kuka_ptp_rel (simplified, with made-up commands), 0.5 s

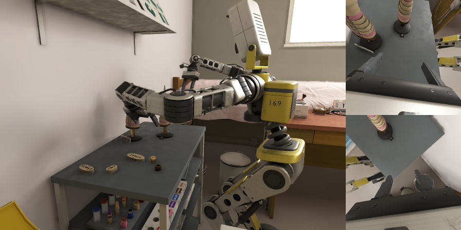R joints 101 40 -81 78 -72 92 -38, 521 -167 239, 6 33 -94, 98 -17 0, 60. L joints 59 79 -55 95 -57 79 -69, 424 329 138, 11 -65 -75, -99 -17 0, 104. Torso joints 285. Base. Camera -234 1014 391, 58 -78 -23, -81 -59 0

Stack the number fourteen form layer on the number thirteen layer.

L: PTP_REL {A1 -7.85, A2 1.14, A3 -2.07, A4 -16.94, A5 6.73, A6 6.18, A7 -24.70}
